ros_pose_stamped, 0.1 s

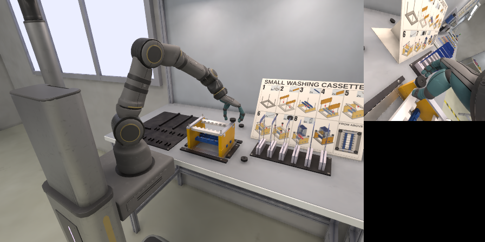R 461 -227 125, 0 1 -100, 19 -98 -1, 46, tips 12 10 104, 18 67 105, 4 70 105. Base. Camera -356 -546 502, 74 55 -40, 56 -82 -8
pose: {position: {x: 0.4609, y: -0.2273, z: 0.1252}, orientation: {x: -0.996, y: -0.095, z: 0.002, w: 0.004}}
gripper: {position: 0.0459}
thumb: {thumb_x: 0.0123, thumb_y: 0.0100, thumb_z: 0.1043}
index: {index_x: 0.0178, index_y: 0.0674, index_z: 0.1053}
middle: {middle_x: 0.0039, middle_y: 0.0696, middle_z: 0.1052}
base: {forward: 0.0000, left: 0.0000, turn_left: 0.000}

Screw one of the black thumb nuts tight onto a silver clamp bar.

pose: {position: {x: 0.4603, y: -0.2264, z: 0.1262}, orientation: {x: -0.962, y: -0.273, z: 0.000, w: -0.003}}
gripper: {position: 0.0437}
thumb: {thumb_x: 0.0125, thumb_y: 0.0104, thumb_z: 0.1044}
index: {index_x: 0.0178, index_y: 0.0676, index_z: 0.1054}
middle: {middle_x: 0.0039, middle_y: 0.0671, middle_z: 0.1051}
